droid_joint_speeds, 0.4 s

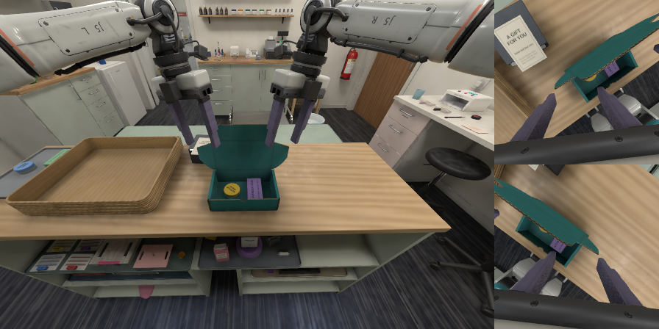R joints 116 18 -107 61 -55 92 -167, 542 -99 197, -8 15 -98, 46 -87 -17, 80. L joints 111 24 -97 66 -64 96 -162, 536 124 197, -7 -16 -98, -41 -89 17, 81. Torso joints 330. Base. Head 0 41. Camera 154 0 447, 75 0 -66, 0 -100 0

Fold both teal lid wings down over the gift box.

[-0.06, -0.12, 0.01, -0.21, -0.01, 0.03, -0.08, 0.37, -0.04, -0.11, 0.00, -0.18, -0.01, 0.01, -0.10, 0.37, 0.000, 0.000, 0.000, 0.000, 0.00, 0.00]
